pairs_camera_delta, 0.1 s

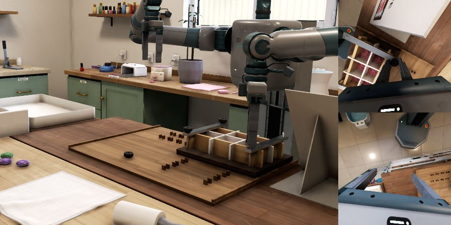R -77 -238 1826, -2 98 21, 46 20 -87, 128. L 231 75 1158, -3 98 21, -13 21 -97, 29. Base. Camera 425, 3 -98 -21

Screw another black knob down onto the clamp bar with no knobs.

R: position x=+0 y=+0 z=+0 rotation rx=-0.1 ry=+0.0 rz=+0.0 | L: position x=+0 y=+6 z=+1 rotation rx=+0.0 ry=+1.5 rz=+0.3 grip=-29 | base forward=+0 left=+0 turn_left=+0.0
